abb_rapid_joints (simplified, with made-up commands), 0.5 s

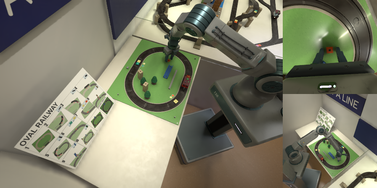R joints 41 66 -40 95 61 43 -37, 251 -499 820, 0 0 -100, -97 -25 0, 41. Torso joints 612. Base. Camera 689 192 1617, -16 -48 -86, -96 28 2
MoveAbsJ [40.9,66.5,-40.4,95.4,61.0,43.1,-37.1], v10, fine, tool0;
g_MoveTo 40.5;
Set_torso [612.1];
Set_base [0.0,0.0,0.0];

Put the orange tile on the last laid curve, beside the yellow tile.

MoveAbsJ [41.1,66.7,-40.2,95.3,61.2,42.8,-37.2], v10, fine, tool0;
g_MoveTo 16.6;
